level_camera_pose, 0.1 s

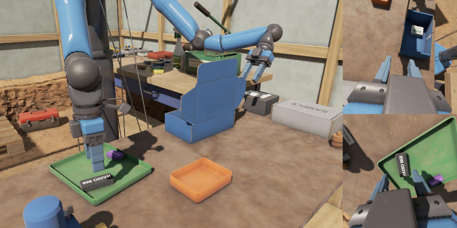R -197 352 588, 0 100 0, -48 0 88, 61. L 314 247 1044, -49 75 -45, -66 2 75, 44. Base. Camera 440, 0 36 93, 100 0 0
R451588397500600500452500588061 L579562511451575455434502575044 B500500500

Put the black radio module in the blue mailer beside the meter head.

R450589397
